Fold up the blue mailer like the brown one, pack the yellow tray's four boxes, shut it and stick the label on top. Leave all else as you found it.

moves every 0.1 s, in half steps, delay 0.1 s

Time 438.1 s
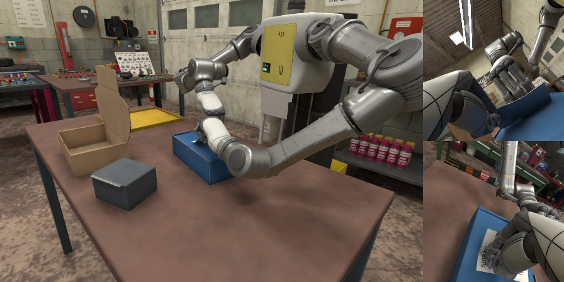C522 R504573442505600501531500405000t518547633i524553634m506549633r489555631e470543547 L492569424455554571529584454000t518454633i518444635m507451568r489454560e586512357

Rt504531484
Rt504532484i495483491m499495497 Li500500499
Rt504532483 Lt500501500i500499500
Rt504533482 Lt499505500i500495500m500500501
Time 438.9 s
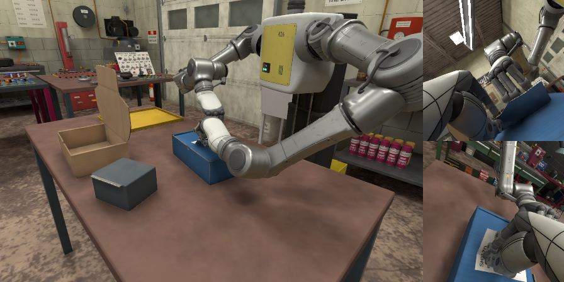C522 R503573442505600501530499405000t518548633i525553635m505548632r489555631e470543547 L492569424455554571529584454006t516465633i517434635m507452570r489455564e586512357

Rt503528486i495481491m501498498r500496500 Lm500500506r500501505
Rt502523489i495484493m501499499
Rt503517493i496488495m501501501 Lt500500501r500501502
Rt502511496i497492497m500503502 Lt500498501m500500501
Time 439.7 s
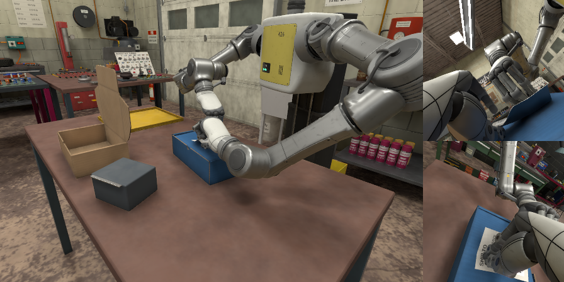C522 R503573442505600501530500405000t518547633i526552635m506550633r489551631e469543547 L492569424455554571529584454014t515472635i517431635m507453580r489457572e586512357

Rt500508498 Lt501497499
Rt501509497m500501501 Lt501497499
Rt501510497i498495498
Rt501509497i498496498 Lt500498500
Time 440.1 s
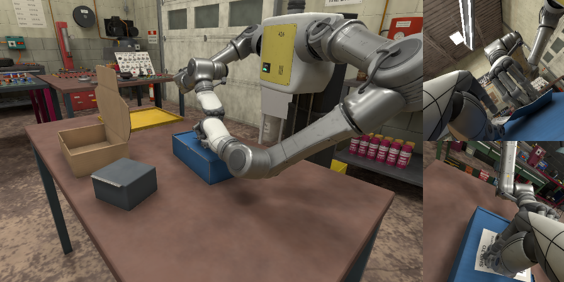C522 R504573442505600501530500405000t518546633i525553635m506550633r489554630e469543547 L492569424455554571529584454011t515469634i517431635m507453580r489457572e586512357

Rt501509497 L502500499
Rt501511496i498495497 L509500490
Rt501513495i498493497m500501500 L513500483
Rt501515494i498491496m500500499 L514498479
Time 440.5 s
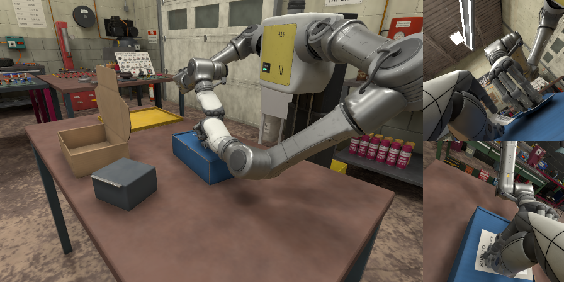C522 R504573442505600501530500405000t518547633i525554635m506550633r489555631e469543547 L493569423455554571529584455009t516467634i517431635m507453580r489457572e586511357

Rt501516494i498490496 L513496474
Rt502518493i497489495m500499500 L515498475
Rt501517493i497490495 L514500479
Rt501515494i497491496 L513500481
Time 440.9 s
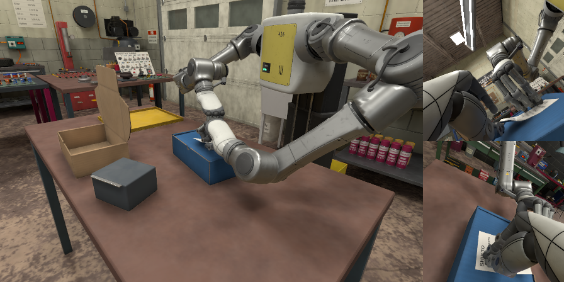C522 R503573442505600502530500405000t518547633i526554635m506550632r489555631e469543547 L496569418455554571529584455009t516467634i517431635m507453580r489457572e589510357

Rt501514495i497491496m500501500 L517488475495494497500
Rt501513495i497492496 L525466465486484490500
Rt501515494i497491496 L534448457481476485500
Rt502521491i497487494m500498499 L536444454478472482500
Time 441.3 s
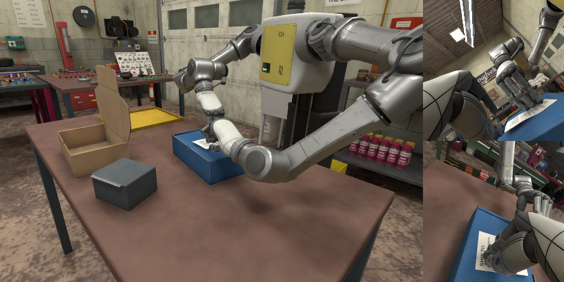C522 R503573442505600502530500405000t518547633i525554636m506550633r489555631e469543547 L500566412453559566534581453009t516467634i517431635m507453580r489457572e595503356

Rt502524489i496485493m500497499 L531450458480474482500
Rt502521491i496487494m500498499 L525458465485480486500
Rt501516493i495491496m501500500 L516472477490488491500
Rt501515494i494493496 L509488490495494497500
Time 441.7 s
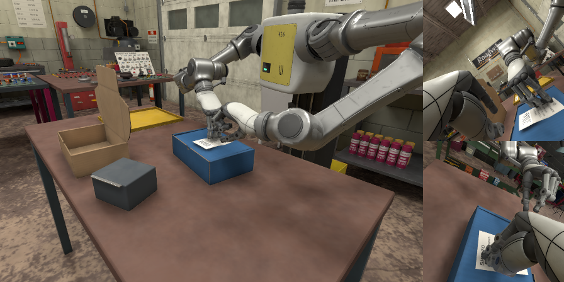C522 R503573442505600502530500405000t518549633i528552635m506549633r489555631e469543547 L506556403451572548552569450009t516467634i517431635m507453580r489457572e610485358

Rt503525487i496484492m500497498
Rt503528486i496482491m499496498
Rt504530484i497480490m499495497
Rt504532483i500479490
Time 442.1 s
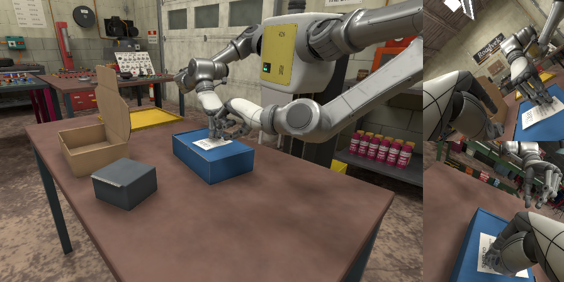C522 R505573442506600501531499405000t518547633i520556636m506549632r489555631e470543547 L507555401451574545555567450009t516467634i517431635m507453580r489457572e612482359

Rt504532482i498478489
Rt504532482i496478489 L498500501
Rt504533482m500496498
Rt504532482
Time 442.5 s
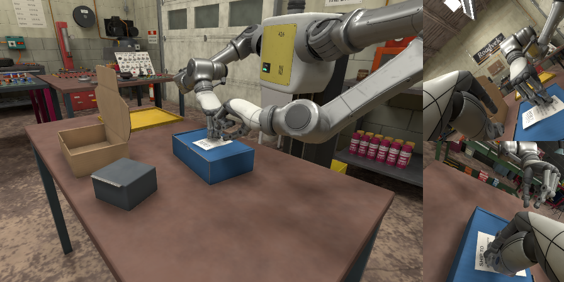C522 R503573442505600500530499405000t518549632i525556636m506548632r489555631e470543547 L507555401451574545555567450009t516467634i517431635m507453580r489457572e612482359

Rt504532482
Rt503527486i495481491m499497498
Rt503526486
R505506505t503527486
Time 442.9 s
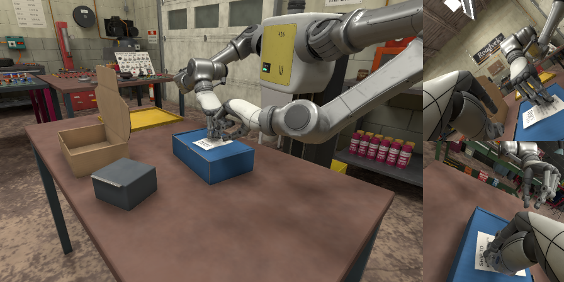C522 R503573442505600500530499405000t519550632i526555636m506548632r489555631e470543547 L507555401451574545555567450009t516467634i517431635m507453580r489457572e611482359

R508486502t504531482i494478489m500496498
R522480495t504531482 L500498500
R534486488t503528483i494476488
R532510489t503525486i493478490m500499499
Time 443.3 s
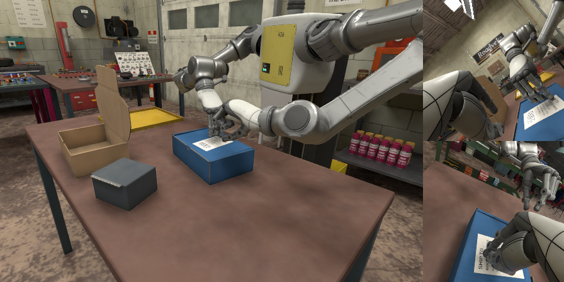C522 R505571441505600502530500405000t519553631i527557636m505546631r489555631e469542545 L506555401451574546555567450009t516467634i517431635m507453580r489457572e612482359

R516532496t502524487i493479490
R504530501t502524486i494477489
R499522506t503525486i494479490
Rt505521488i494481491
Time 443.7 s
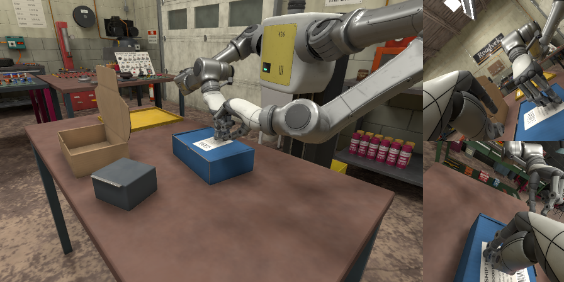C522 R509572439505600501530499405000t519553632i527557636m505546631r489555631e471544543 L507555401451574545555567450009t516467634i517431635m507453580r489457572e611482359

Rt503515491i496484493m501502501
R496508501t502507495i498489496m501504502
R490488498t500499499i498495499m501506504
R471482482t499494501i498498500m500506504
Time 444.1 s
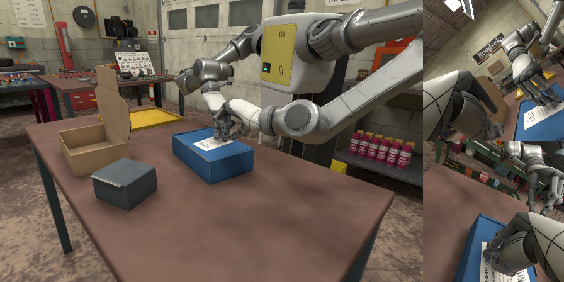C522 R509572439506600501530499405000t519552631i527556636m506547631r489555631e471544543 L507555401451574545555567450009t516467634i517431635m507453580r489457572e611483359

R449486464t499494501i498498500
R454508468m500506503
R479530486
R498530500i500499500
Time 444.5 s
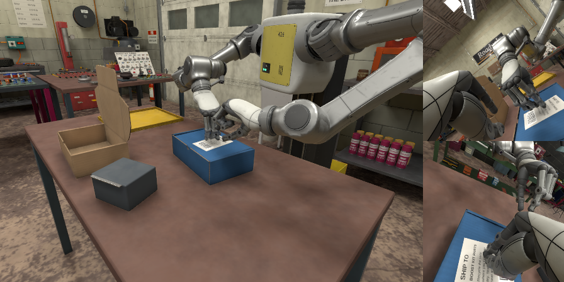C522 R501571433505600502530501405000t518548631i526556636m506548632r489555631e469540539 L506555401451574545555567450009t516467634i517431635m507453580r489457572e612482359

Rt500498500
hold
hold
R497504503i501502501 L500500502
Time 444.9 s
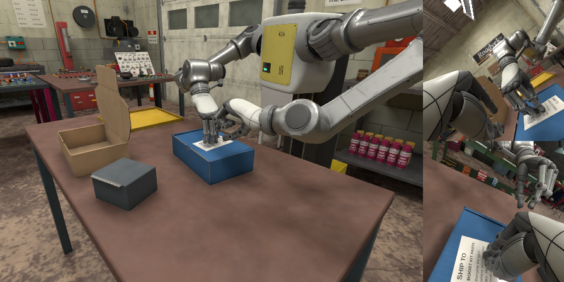C522 R500573432505600501530499405000t518544632i526554636m506553635r489555631e470541539 L507555401451574545555567450009t516467634i517431635m507453580r489457572e611482359

R494484500
R477478486
R460484471t502509497i499496498m500497499
R465510475t505523489i497488494m500493496
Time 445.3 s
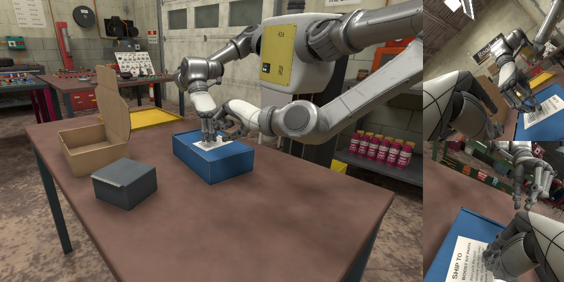C522 R498571431505600502530500405000t518544632i526555636m506554635r489555631e469539538 L506555401451574546555567450009t516467634i517431635m507453580r489457572e611483359

R485530488t507532482i495483490m500490494
R498530500t505523488i497489494m500494496
Rt503514493i498495497m499497499
R499516504t501504498i500498500m498500501
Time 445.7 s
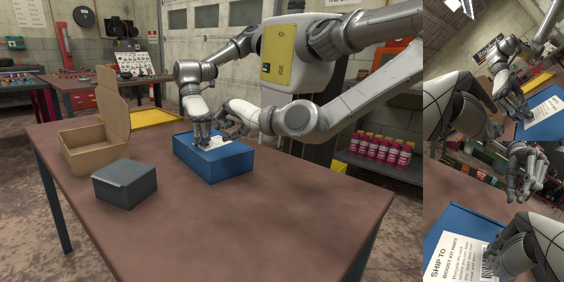C522 R493573427505600501530500405000t519549630i525554635m508551633r489555631e470538535 L507555401451574545555567450009t516467634i517431635m507453580r489457572e612482359

Rt499494501i499504502m499502501
Rt499494501i500505502
hold
R499516504m500502501
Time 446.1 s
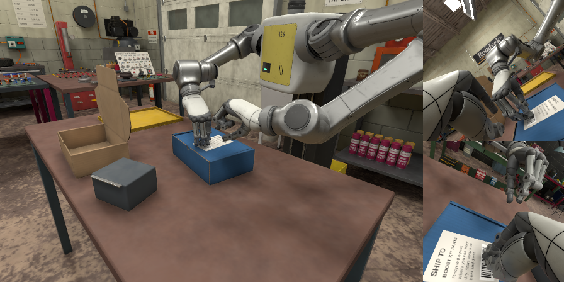C522 R493573427506600501530499405000t518544631i526553635m506552634r489555631e470538535 L507555401451574545555567450009t516467634i517431635m507453580r489457572e611483359

hold
R499514506i503508502m500501501 Lt500501500i500499500
R497498512t499496501i503510503m500505502r500504501 L503496497t499505500i499496500
R492476523t498486501i503519504m501513502r500513501 L507492489t499508500i500492500
R489450543t496478502i501525503m501524502r500518501 L513486483t498510500i499490500
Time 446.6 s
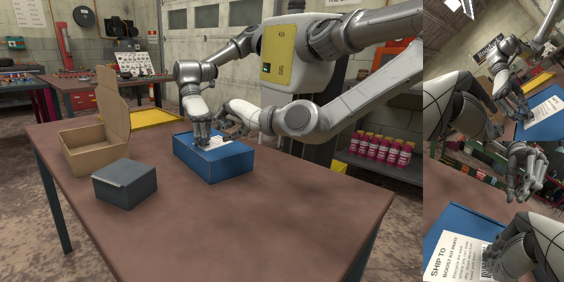C522 R493573427505600502530500405000t517542631i527555636m506553635r489556631e470538536 L507555400451574545555567450011t515468634i517430635m507453580r489457572e612482359

R486430564t497480501i500521501m500518500r500520500 L519480480t498511500i500489500
R481432582t498489500i499513498m500514499r500513499 L522480477
R477444591500500500500t499497500i499508497 L520482476
R474454595t500500501i499505497 L517484473i500498500
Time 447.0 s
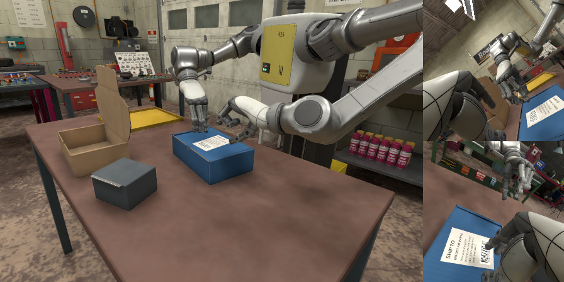C522 R490562439505600501530500405040t514521633i527577640m506575636r489577632e464533546 L510552395451574545555567450029t513480634i516418635m507453580r489457572e615479360

R474458596t500501501i499503498 L517482473
R476462587i499500499 L516484477
R482468572 L515486483
R489480545t500501500 L509492490
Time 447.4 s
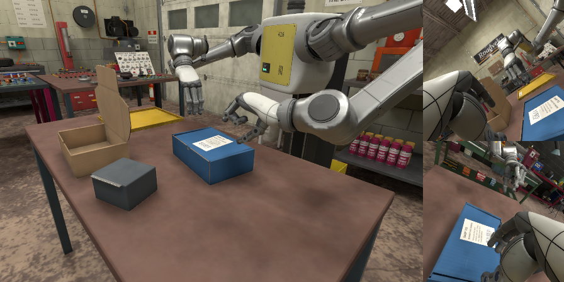C522 R484553458505600501530499405043t514521633i526580636m507579635r489579631e461528564 L513549390451574545555567450031t513482634i516416635m507453580r489457572e617475361

R497492520 L503496495
Rt500502501i499499500
L501498502
hold
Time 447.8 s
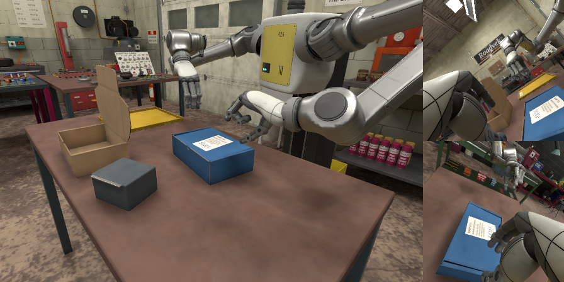C522 R483551463505600501530500405041t514522633i525579636m507579635r489579631e461526569 L514548388451574545555567450031t513482634i516416635m507453580r489457572e618475362

R501498504
hold
hold
hold
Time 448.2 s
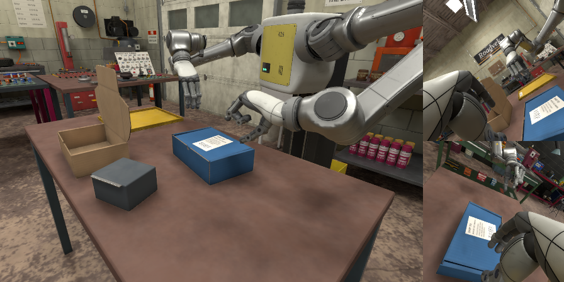C522 R483550463505600502530500405040t514523634i525579636m507579635r489579631e461526569 L514548388451574545555567450031t513482634i516416635m507453580r489457572e618475362

hold
hold
hold
hold
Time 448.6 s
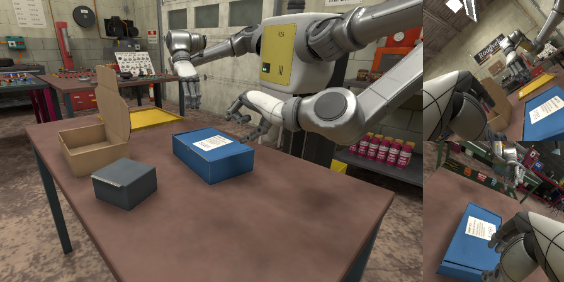C522 R483551463505600502530500405040t514523634i525579636m507579635r489579631e461526569 L514548388451574545555567450031t513482634i516416635m507453580r489457572e618475362

hold
hold
hold
hold
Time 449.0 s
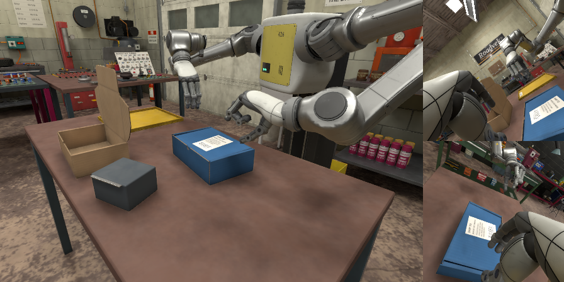C522 R483551463505600502530500405040t514523634i525579636m507579635r489579631e461526569 L514548388451574545555567450031t513482634i516416635m507453580r489457572e618475362

done
